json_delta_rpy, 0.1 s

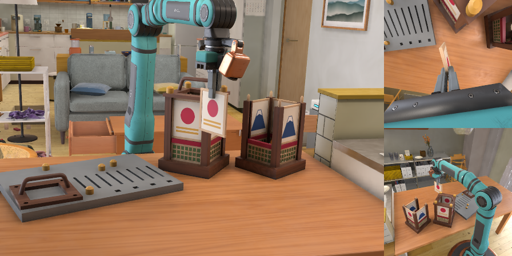R 671 -10 292, 0 -1 -100, -20 98 -1, 5. Camera 1846 -696 519, -86 45 -24, 46 89 3

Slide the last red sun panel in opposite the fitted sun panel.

{"arm": {"position": {"x": -3.8, "y": 20.8, "z": 10.4}, "rotation": {"roll": 0.0, "pitch": 0.0, "yaw": 0.5}, "grip": 0.04}}
